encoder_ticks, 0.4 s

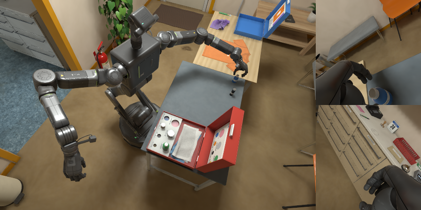R joints 54 124 -58 105 -91 52 -143, 273 -654 1062, 1 0 -100, 74 -67 0, 24, tips 15 27 124, 21 67 125, 4 66 125, -12 67 122, -28 69 109. L joints 67 68 -74 54 74 -43 22, 530 654 856, 0 0 -100, -87 -50 0, 52, tips 15 -13 125, 24 -80 126, 7 -80 126, -10 -40 66, -22 -39 60. Torso joints 290. Base. Camera 632 -566 1949, -32 41 -85, 76 65 3
2661,3457,1392,3242,1007,2638,417,24,15,27,124,21,67,125,4,66,125,-12,67,122,-28,69,109,2808,2819,1209,2660,2888,1555,2295,52,15,-13,125,24,-80,126,7,-80,126,-10,-40,66,-22,-39,60,290,0,0,2048

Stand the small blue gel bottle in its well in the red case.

2661,3457,1392,3242,1007,2638,417,24,15,27,124,21,67,125,4,67,125,-13,67,122,-27,69,110,2754,2786,1210,2613,2900,1616,2288,38,15,-18,125,24,-71,126,7,-71,126,-10,-40,66,-21,-39,59,290,0,0,2048
